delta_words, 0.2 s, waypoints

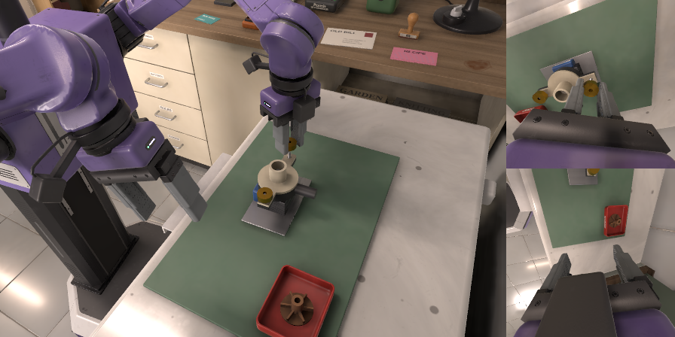R -131 375 301, 34 94 -9, 89 -35 -31, 80. L 44 462 519, 0 100 0, 82 0 58, 27. Camera 582, -4 71 70, 100 5 0

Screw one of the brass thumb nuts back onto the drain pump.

R right 1 tipaway 0 L right 1 away 1 close 27
